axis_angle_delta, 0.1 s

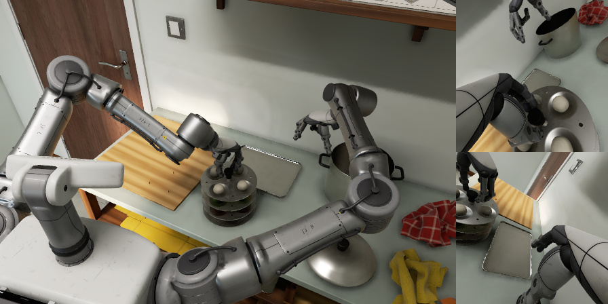R 703 -408 1047, 0 0 -100, 52 85 0, 104, tips 9 -10 133, 25 113 135, 7 113 135, -11 44 71. L 564 -158 994, -2 0 -100, -85 53 1, 37, tips 14 -24 134, 25 -77 135, 7 -77 136, -11 -43 71. Base. Camera -237 -385 1768, 74 21 -64, 27 -96 -1

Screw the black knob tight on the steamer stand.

right position: -0.1 -0.1 0.0; rotation: 0.77 -0.64 -0.07 0.1; thumb: 0.0 0.1 0.0; index: 0.0 0.0 0.0; middle: 0.0 0.0 0.0; ring: 0.0 0.0 0.0
left position: -0.1 -0.2 0.0; rotation: 0.01 -0.02 1.00 26.5; gripper: 3.7; thumb: 0.0 0.0 0.0; index: 0.0 0.0 0.0; middle: 0.0 -0.1 -0.1; ring: 0.0 0.0 -0.1
base: 0.0 0.0 0.0
